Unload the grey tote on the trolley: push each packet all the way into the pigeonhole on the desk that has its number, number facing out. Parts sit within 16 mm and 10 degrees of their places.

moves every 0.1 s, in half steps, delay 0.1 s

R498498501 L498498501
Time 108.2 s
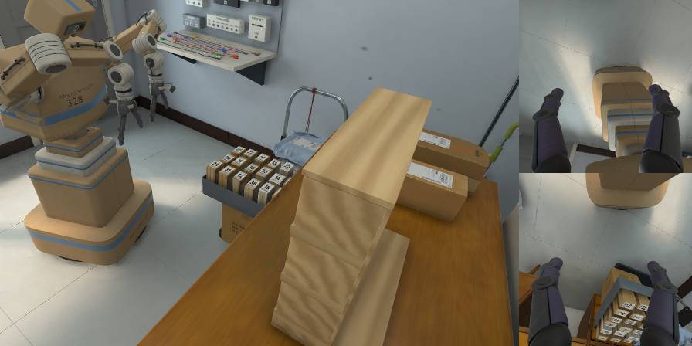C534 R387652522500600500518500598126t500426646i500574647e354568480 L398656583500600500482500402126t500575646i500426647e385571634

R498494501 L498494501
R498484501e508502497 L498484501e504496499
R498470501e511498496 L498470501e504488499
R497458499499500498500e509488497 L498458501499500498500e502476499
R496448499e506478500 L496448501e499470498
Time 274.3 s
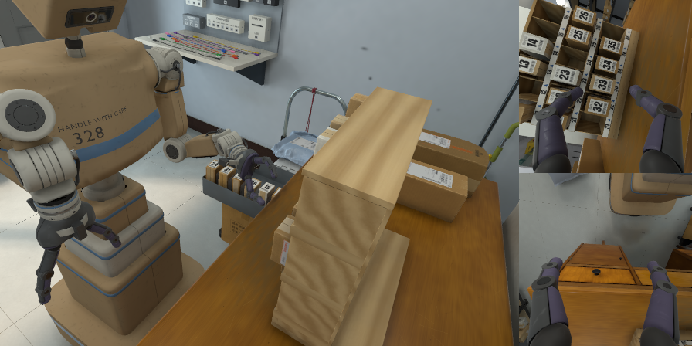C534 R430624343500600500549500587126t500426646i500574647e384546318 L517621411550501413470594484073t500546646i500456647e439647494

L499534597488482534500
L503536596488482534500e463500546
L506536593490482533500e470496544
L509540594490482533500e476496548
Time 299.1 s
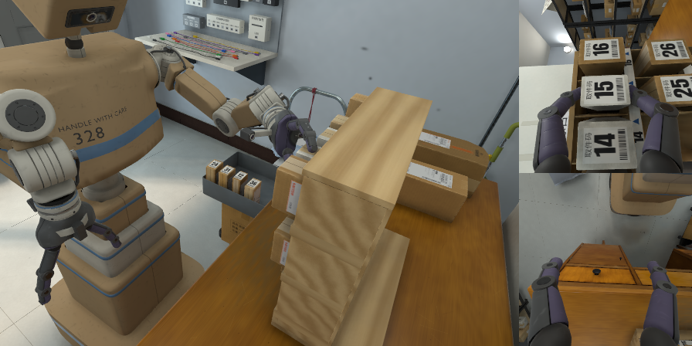C534 R430624342500600500549500587126t500426646i500574647e384546318 L529567356526500403501600500062t500539646i500461646e489599466

Lt500507500i500493500
L496498506t500506500i500495500
L487498511i500497500
L473500520500498500500t500500501
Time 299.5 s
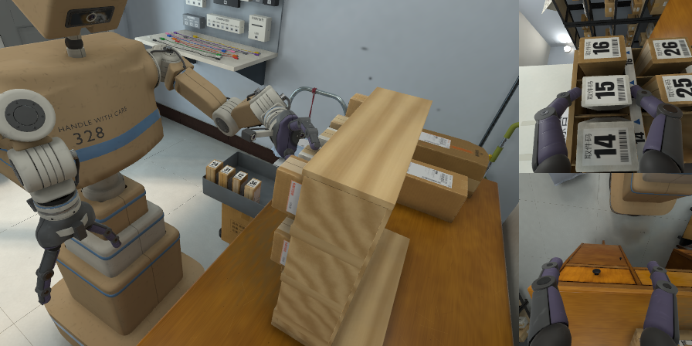C534 R430624342500600500549500587126t500426646i500574647e384546318 L528567357526500403501600500075t500547646i500455646e489599466

L453504531498496501500t500499500
L439518540497494503500
L441544550493490511500
L452568558489486518500t500502500i500498500
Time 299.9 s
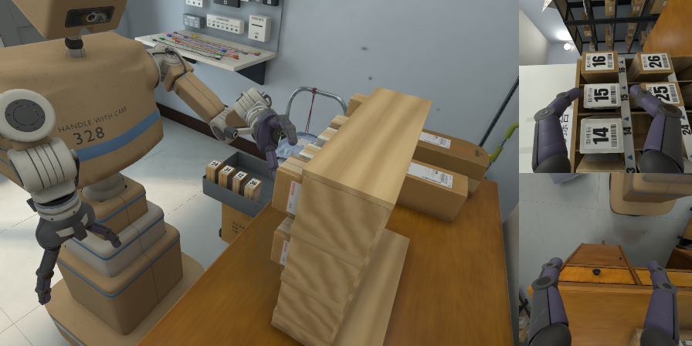C534 R430624342500600500549500587126t500426646i500574647e384546318 L519570363529499404500600499074t500546646i500455646e486607469

L466584568487484525500
L477586575488484527500
L486584578488484527500
L490582577488486527500
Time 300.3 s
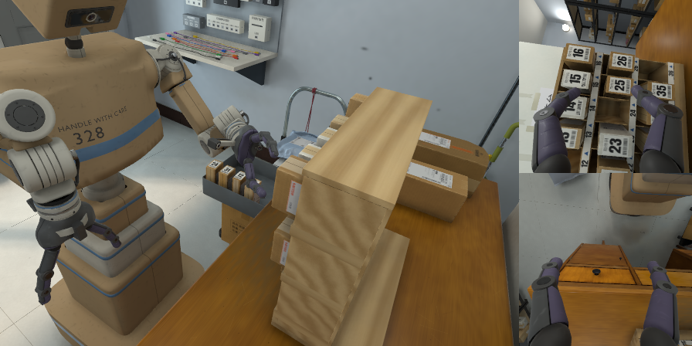C534 R430624343500600500549500587126t500426646i500574647e384546318 L513589378541498409481598489078t500548646i500453646e471632482

L493584580489486529500
L496580582491484529500
L497580585491484529500
L499578583489484529500
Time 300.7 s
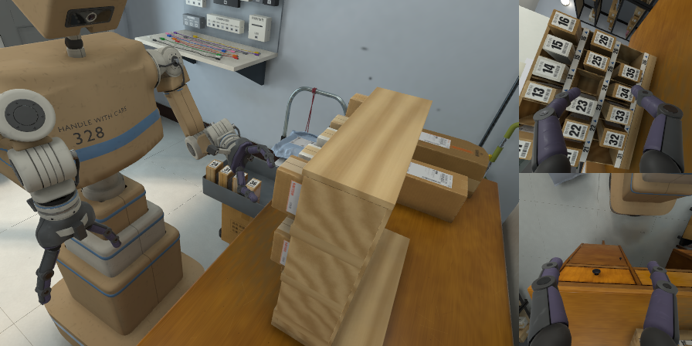C534 R430624343500600500549500587126t500426646i500574647e384546318 L512604393549501413465592481078t500548646i500453646e460641492

L499578583489484529500
L499578585489482529500
L500574587491482529500
L500572587491482529500
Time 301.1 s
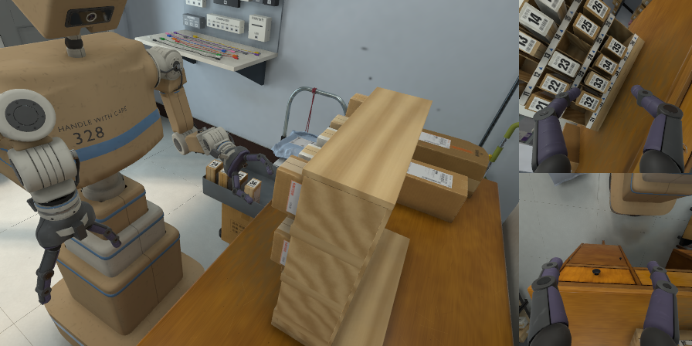C534 R430624343500600500549500587126t500426646i500574647e384546318 L512622412559507420448579468078t500548646i500453646e442647510

L499574589491482529500
L498570587490480527500
L497570590492480526500
L496566588492482526500
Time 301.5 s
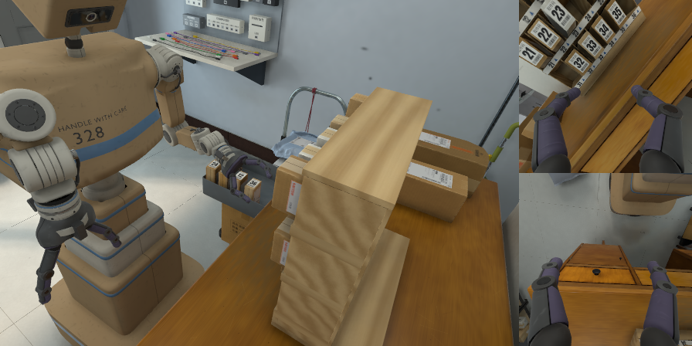C534 R430624343500600500549500587126t500426646i500574647e384546318 L512638431567515427438565456078t500548646i500453646e429645523

L495566590492482526500
L494564595493480528500
L494560595494480527500
L494558595495480529500e475466557
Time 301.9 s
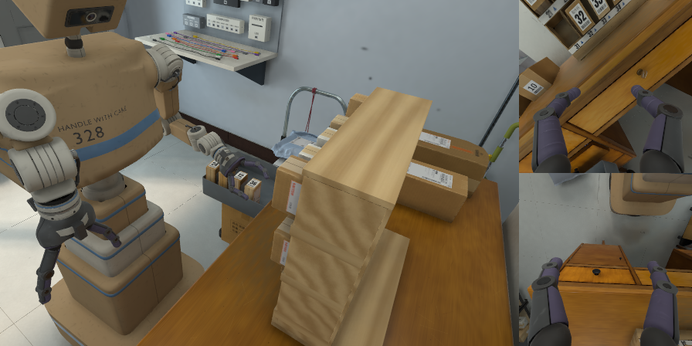C534 R430624343500600500549500587126t500426646i500574647e384546318 L511651450572525435434550445078t500548646i500453646e419640535

L495556597496480531500e481464557
L495552599496480531500
L495550599496480531500
L498550600496478533500
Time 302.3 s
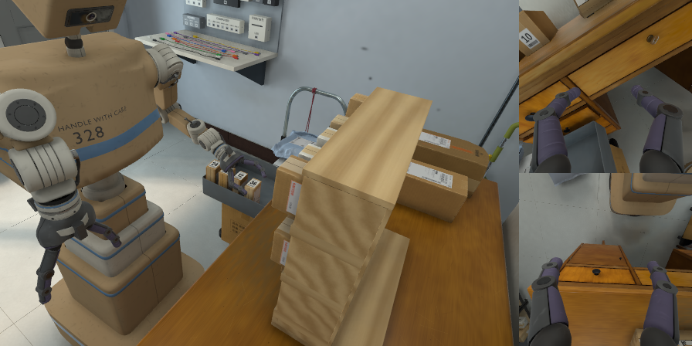C534 R430624343500600500549500587126t500426646i500574647e384546318 L511662468574537443432535435078t500548646i500453646e416634544

L499546597496476533500
L500542595496476533500
L502540594496478533500
L504540594498478532500
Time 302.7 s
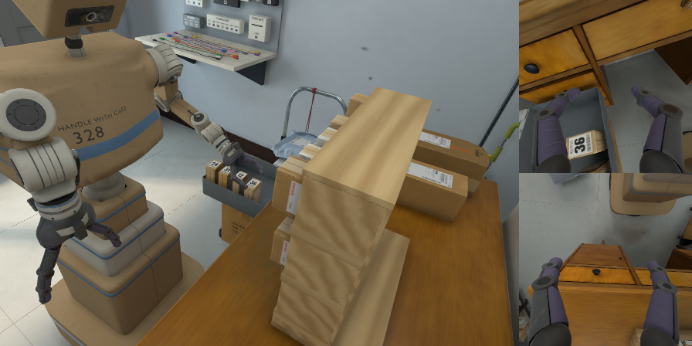C534 R430624343500600500549500587126t500426646i500574647e384546318 L511672488571553454437518424078t500548646i500453646e416625554

L504538592500476532500
L502536586500478530500
L500530574500482525500
L500522555500486519500
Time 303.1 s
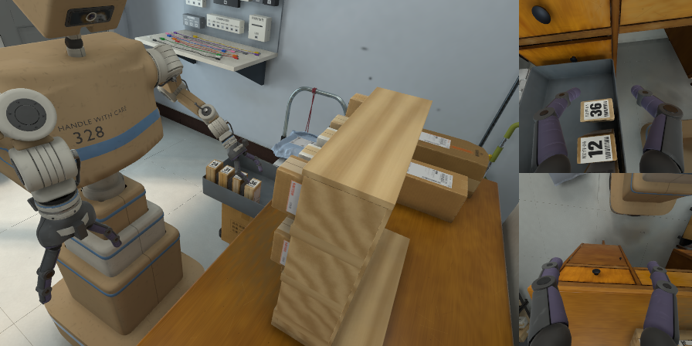C534 R430624343500600500549500587126t500426646i500574647e384546318 L511681507565567463447504415078t500548646i500453646e420617561

L500512532
L500502513501496504500
hold
L498496501501500502500
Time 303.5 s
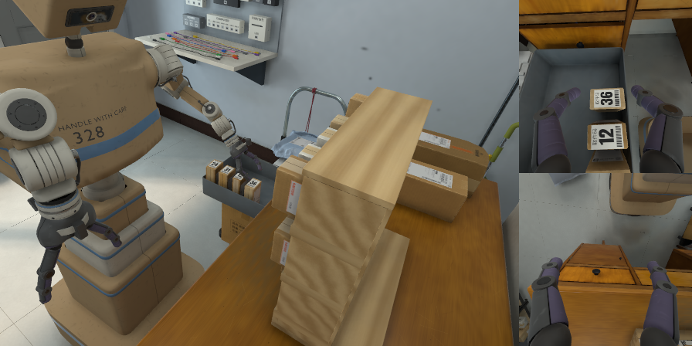C534 R430624343500600500549500587126t500426646i500574647e384546318 L511684513562571467452501412078t500548646i500453646e422615564

L497498499
hold
L497502499
L498518501
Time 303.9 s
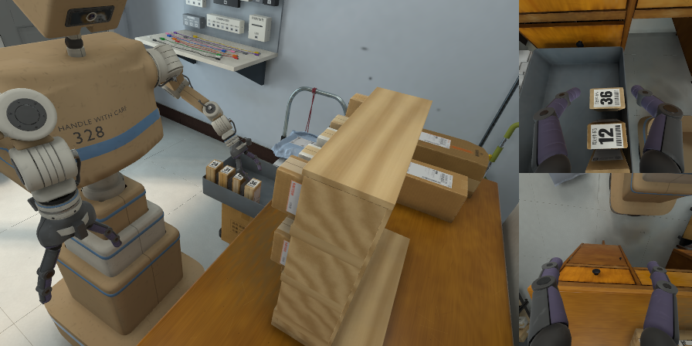C534 R430624343500600500549500587126t500426646i500574647e384546318 L511684513561572467452500412078t500548646i500453646e423615564

L498540501
L497556499
L497558499
L497550499
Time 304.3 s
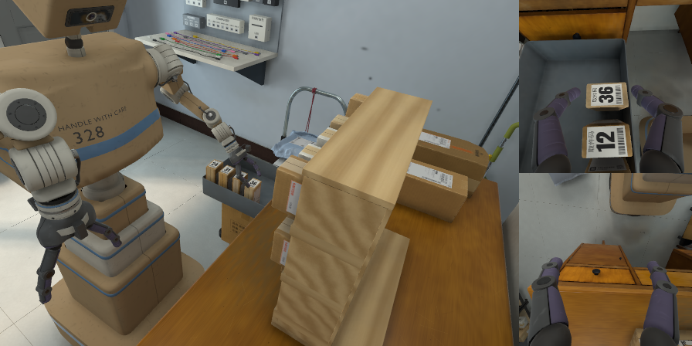C534 R430624343500600500549500587126t500426646i500574647e384546318 L511695513561572467452500412078t500548646i500453646e422621559

L498536501t500494500i500506500
L498520501t500488500i500512500
L498508501i500512500e506500500
Lt500496500i500507500
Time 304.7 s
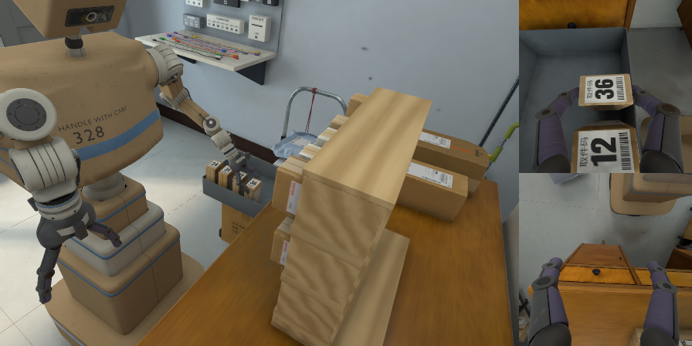C534 R430624343500600500549500587126t500426646i500574647e384546318 L511700513561572466452500413069t500543646i500457647e423623557

L499496503t500484497i500526495
L498484501t500471493i500543487
L498468501t500467491i500547483
L498442501t500465490i500549482
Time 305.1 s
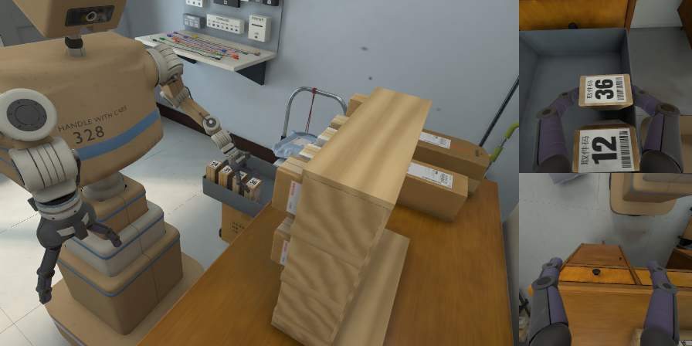C534 R430624343500600500549500587126t500426646i500574647e384546318 L511699513561572467452500412065t500541646i500459646e423622558

L499422503
L501398502
L501390497499502498500
L508408480499512490500
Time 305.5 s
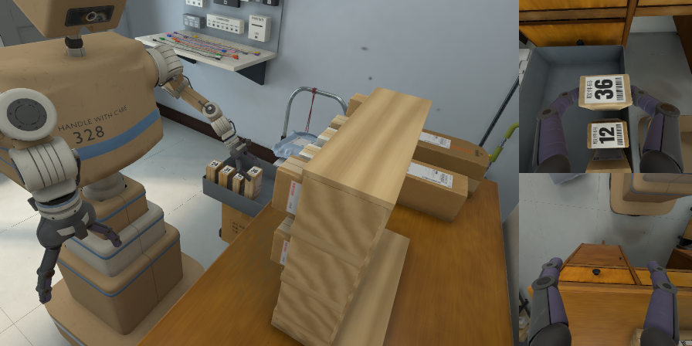C534 R430624343500600500549500587126t500426646i500574647e384546318 L511682513561572467452501412064t500540646i500459646e422615564

L515434463499520484500
L515458457497528478500e514496504
L511474456496532476500
L502484457495532474500
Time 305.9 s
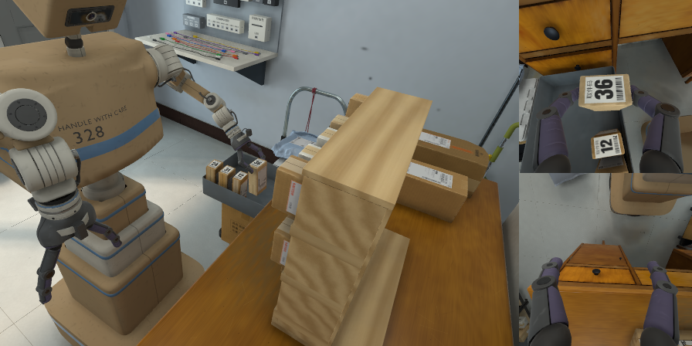C534 R430624343500600500549500587126t500426646i500574647e384546318 L514670506563564456439506421064t500540646i500459646e424609567

L499486458497532473500
L490488459498532475500
L486488458498532475500
L480488454497530473500
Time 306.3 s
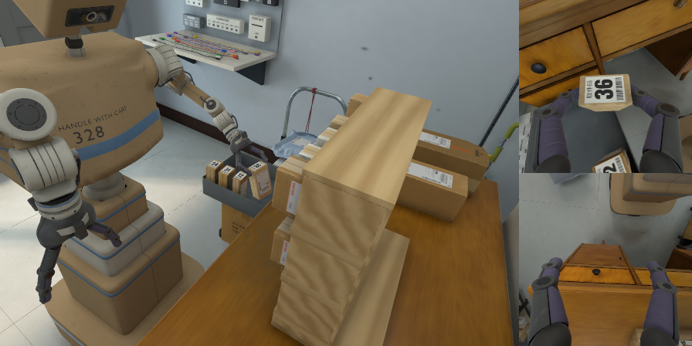C534 R430624343500600500549500587126t500426646i500574647e384546318 L513667496561551439423519439064t500540646i500459646e425612566

L475486451497530472500
L469484447497530472500
L464484445497530473500
L456480439497530472500
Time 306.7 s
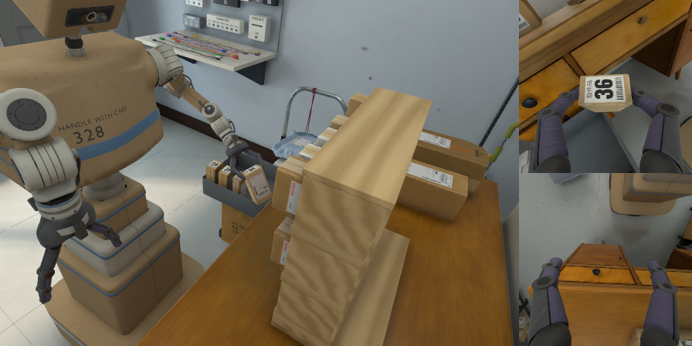C534 R430624343500600500549500587126t500426646i500574647e384546318 L508665486557539428418531453064t500540646i500459646e424614564

L450478434495530472500
L445474430493530473500
L441470427492530471500
L438466422492528471500
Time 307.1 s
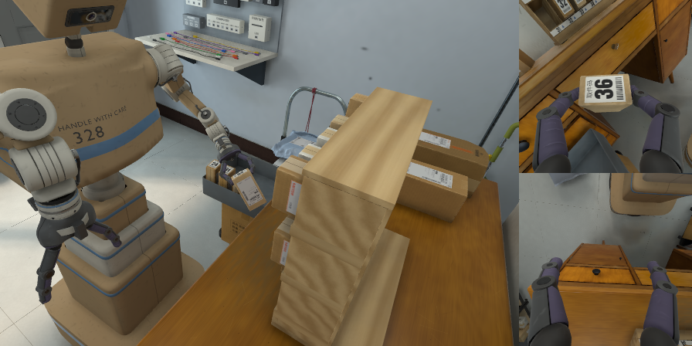C534 R430624343500600500549500587126t500426646i500574647e384546318 L498660472547526415417547469064t500540646i500459646e424617562

L435462421492528469500
L433456419490526470500
L434452419490524470500
L436448418490524470500
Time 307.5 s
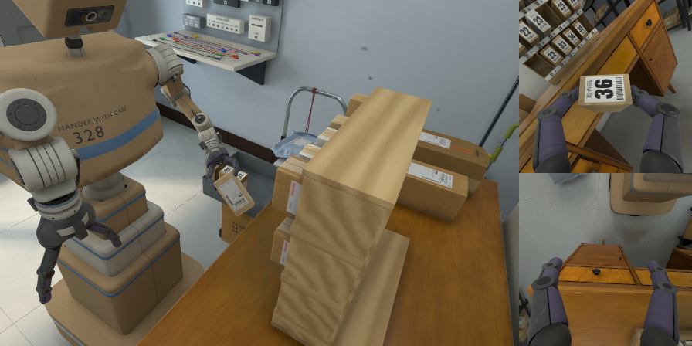C534 R430624343500600500549500587126t500426646i500574647e384546318 L484652455534512407424562480064t500540646i500459646e423621559

L441444419489522468500
L444442416490520465500
L451440413490520465500
L463440409492518465500
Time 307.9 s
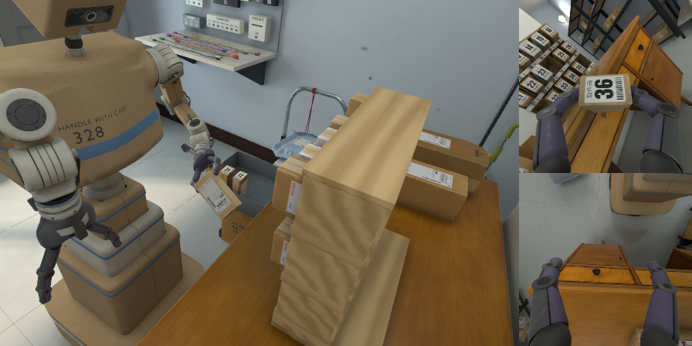C534 R430624343500600500549500587126t500426646i500574647e384546318 L471639435520497402441579486064t500540646i500459646e426630550

L474440405495514461500
L491444404499510460500
L506448399501506460500
L522456397502500463500
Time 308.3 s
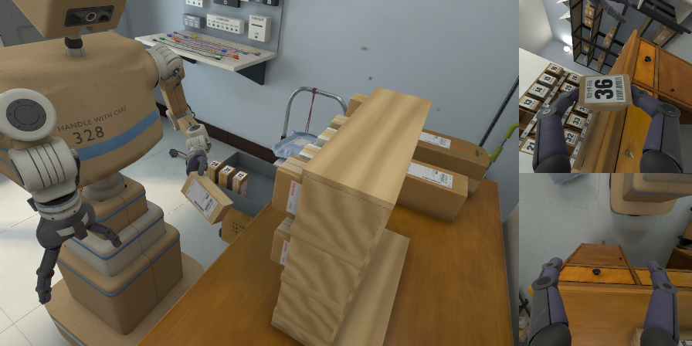C534 R430624343500600500549500587126t500426646i500574647e384546318 L468629417511491401461591488064t500540646i500459646e432638539

L533460398504496467500
L541464397507492470500
L545470396508490474500
L546478398508488480500
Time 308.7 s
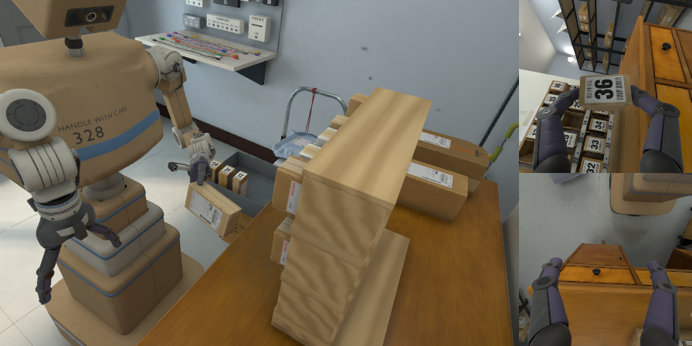C534 R430624343500600500549500587126t500426646i500574647e384546318 L476621393513492401485598490064t500540646i500459646e445646510

L543484397509486482500
L535492397512484485500
L528500402513486487500
L520506421512488492500
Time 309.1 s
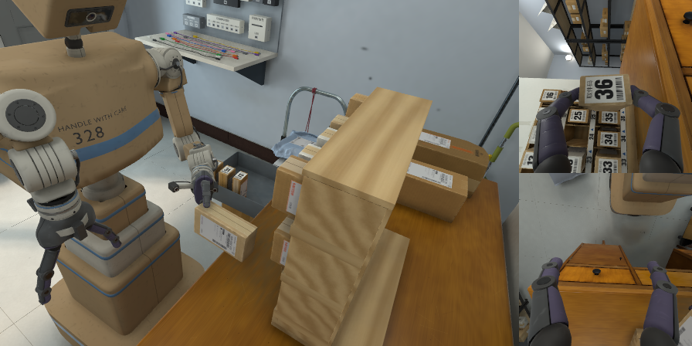C534 R430624342500600500549500587126t500426646i500574647e384546318 L483619373521495402497600495064t500540646i500459646e448645493

L513508445511490494500
L507506470
L504502492
hold
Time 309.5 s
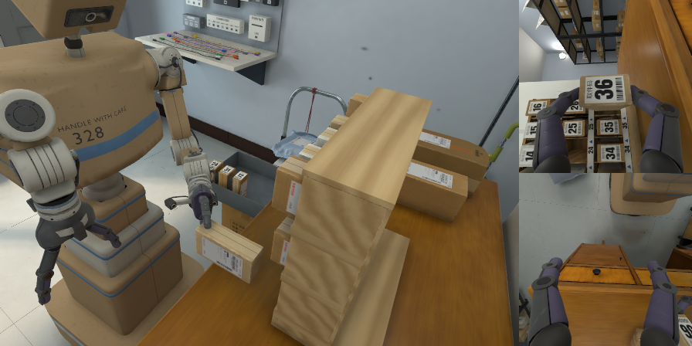C534 R430624342500600500549500587126t500426646i500574647e384546318 L485621363525500403501600500064t500540646i500459646e448642481

hold
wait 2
L501498502
hold
hold
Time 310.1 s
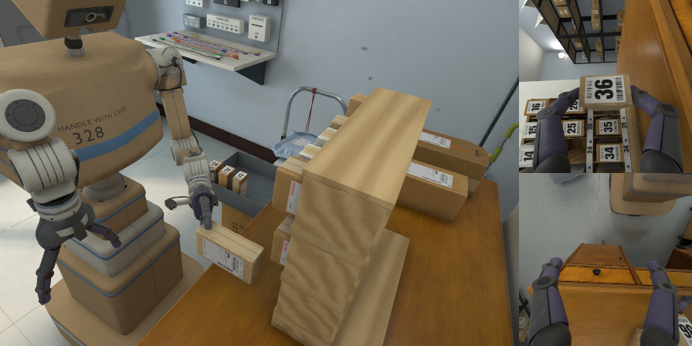C534 R430624342500600500549500587126t500426646i500574647e384546318 L486621363526500403500600501064t500540646i500459646e448642481

hold
L519494494
L538492481
L554492471
L557494470499500498500
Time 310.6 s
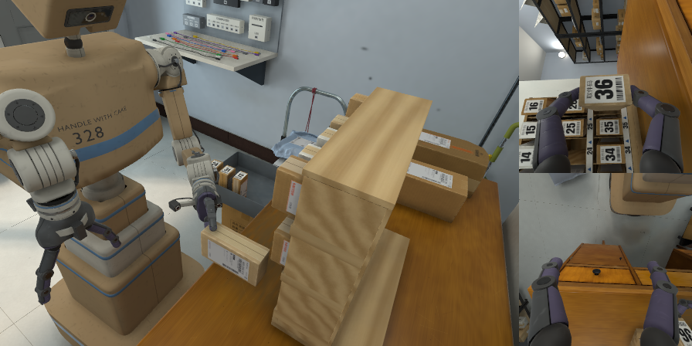C534 R430624342500600500549500587126t500426646i500574647e384546318 L490621361526500403501600500064t500540646i500459646e451640478

L565494467
L569496462
L578500457
L580504456
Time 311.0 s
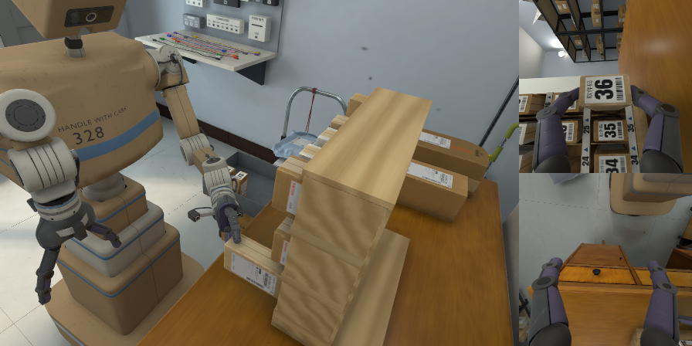C534 R430624342500600500549500587126t500426646i500574647e384546318 L505620352525499403501600500064t500540646i500459646e463630468

L577504459
L563502468t500474494i500539489
L547500478t500491499i500514499
L531498485t500501500i500499500
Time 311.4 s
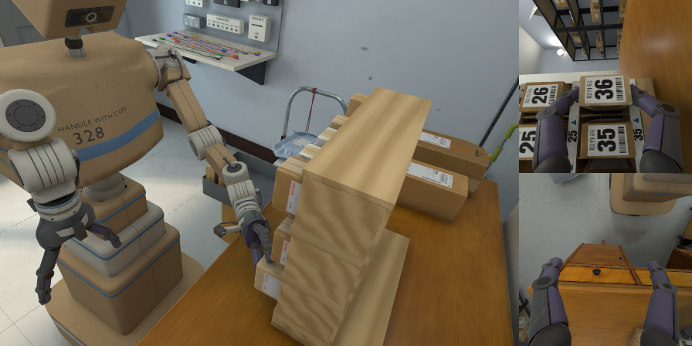C534 R430624342500600500549500587126t500426646i500574647e384546318 L518622344525499403501600500065t500540646i500459646e470618460

L516496492t500503500i500497500
Lt500504500i500496500
L501496504t500506500i500493500
L496496508t500506500i500495500
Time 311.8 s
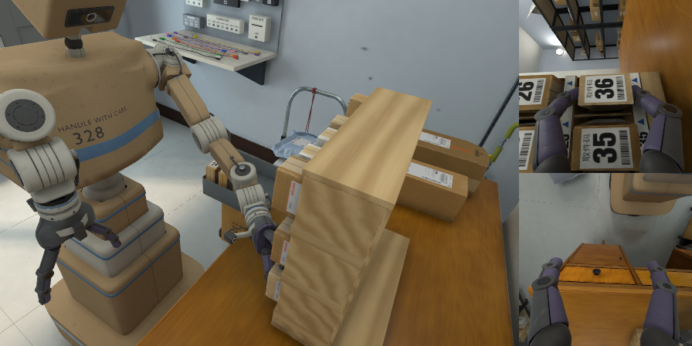C534 R430624342500600500549500587126t500426646i500574647e384546318 L523622341525500403501600500073t500545646i500455647e473610455

L486496513t500506500i500497500
L472498522t500502500
L458494539499500504500t500499500
L452490558499500509500
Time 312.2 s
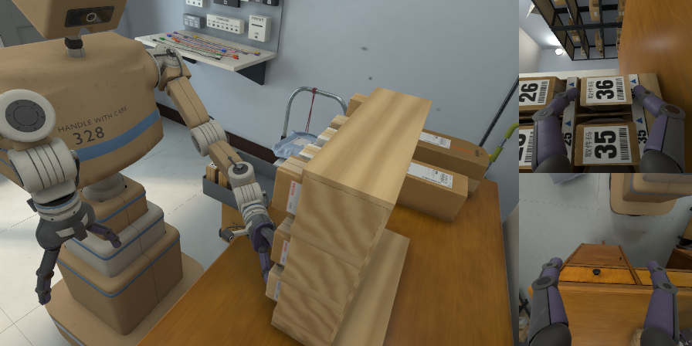C534 R430624342500600500549500587126t500426646i500574647e384546318 L520622343526500403501600500083t500551646i500451647e472616459

L466484586495498516500
L485480606491496524500t500495500i500505500
L507482614489494529500t500492501i500512500
L518484616489494531500t500496500i500504500
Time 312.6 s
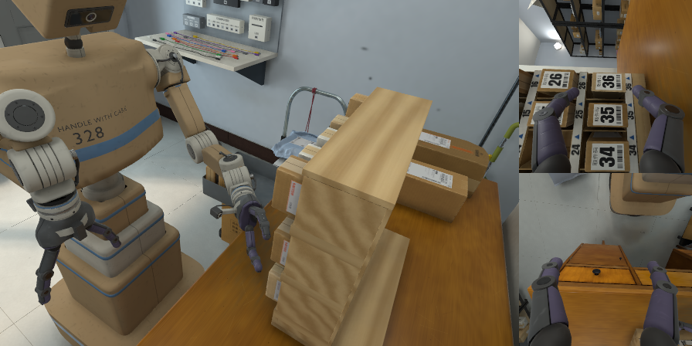C534 R430624343500600500549500587126t500426646i500574647e384546318 L514620359528501404490599498080t500548646i500452647e465632473

L527488616490492533500t500492500i500513499
L530492612490490533500t500501500i500497500
L529498611489488531500
L528504613489486531500
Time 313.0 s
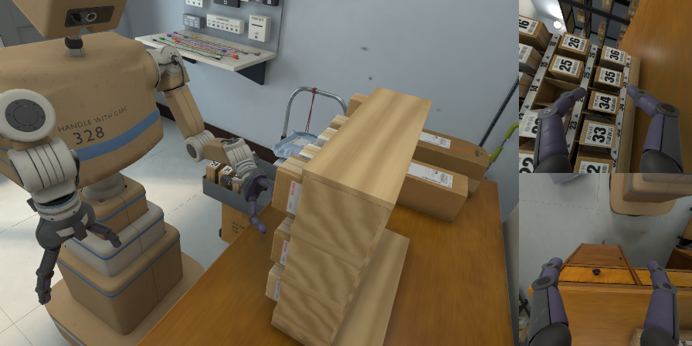C534 R430624343500600500549500587126t500426646i500574647e384546318 L519618382534502406468594491061t500541646i500463646e461639487

L528510615490484533500
L525512612490484533500
L523516611492484532500
L519522612492482532500
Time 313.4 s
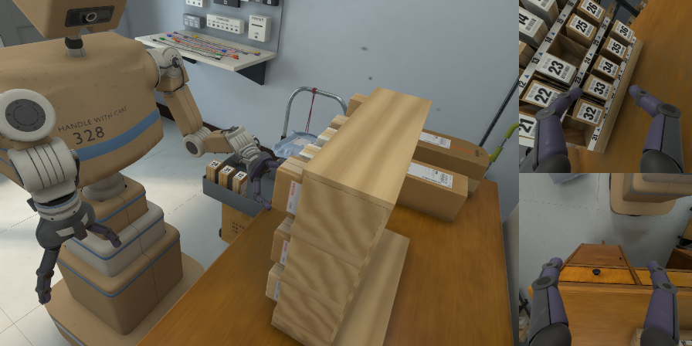C534 R430624343500600500549500587126t500426646i500574647e384546318 L525620405543505410449584480071t500544646i500456647e457643500

L513528614493480534500
L510530611493480534500
L506534612493480534500
L501536609493478534500
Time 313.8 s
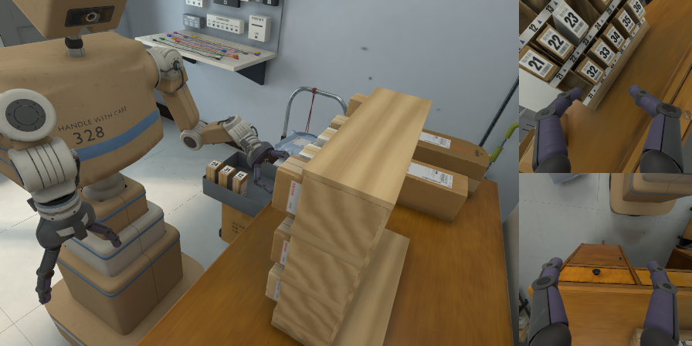C534 R430624343500600500549500587126t500426646i500574647e384546318 L528626431554513417433567467071t500544646i500456647e449644518

L496542607494478534500
L493546604494478534500
L488550601494478534500
L485552598496476531500
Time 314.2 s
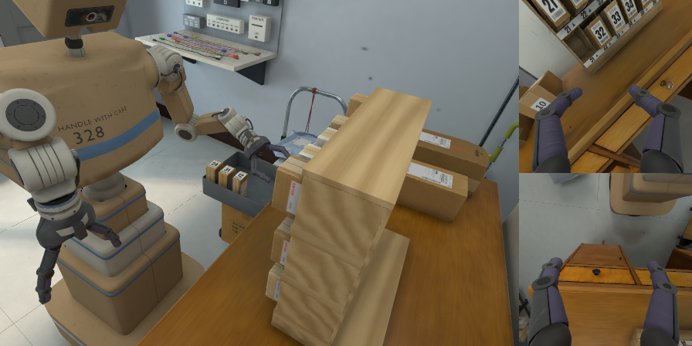C534 R430624343500600500549500587126t500426646i500574647e384546318 L528635450561522424426550456071t500544646i500456647e441642528

L481558599498476530500
L476560597498476530500
L473560594500478530500
L468560591501478527500
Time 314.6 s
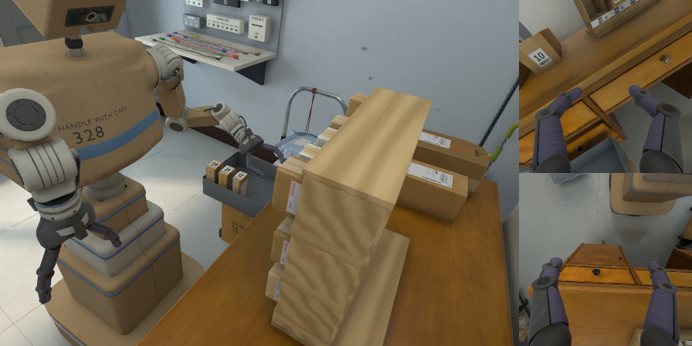C534 R430624343500600500549500587126t500426646i500574647e384546318 L523649473567536435425530441071t500544646i500456647e426638540

L464558588500478525500
L461558589501476527500
L458556588503478527500
L455556585502478525500
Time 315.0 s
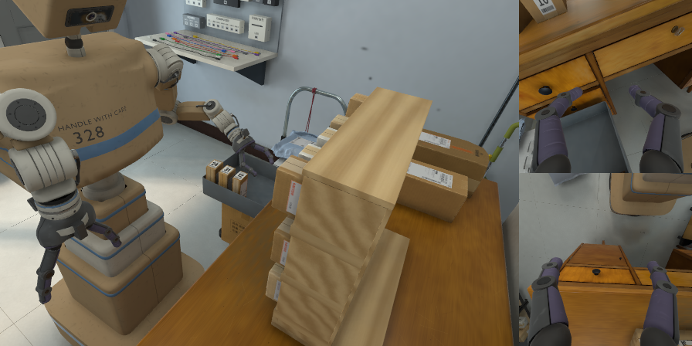C534 R430624343500600500549500587126t500426646i500574647e384546318 L516661492568550446431517429071t500544646i500456647e415633544

L450554584502476525500
L448552583504476524500
L444550583504476524500
L443548576504476524500
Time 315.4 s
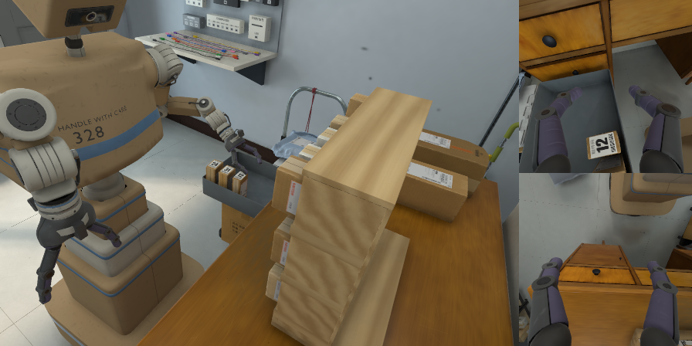C534 R430624343500600500549500587126t500426646i500574647e384546318 L506673510566562458441507419071t500544646i500456647e404627546

L451540561503478520500
L461530547501482516500
L477516525501490510500
L491504510
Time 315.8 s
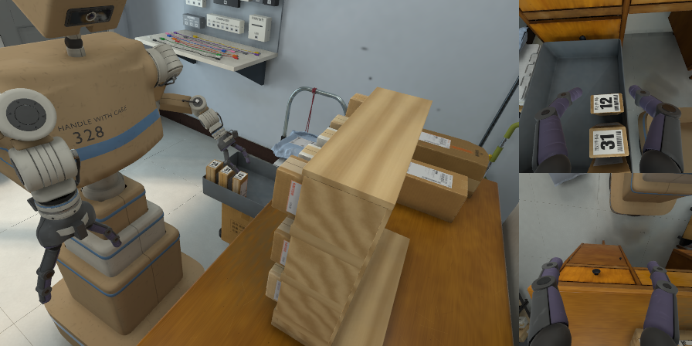C534 R430624343500600500549500587126t500426646i500574647e384546318 L497681522562571467453501412071t500544646i500456647e399624546

hold
L498498501
L498498501
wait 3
L497498499
hold
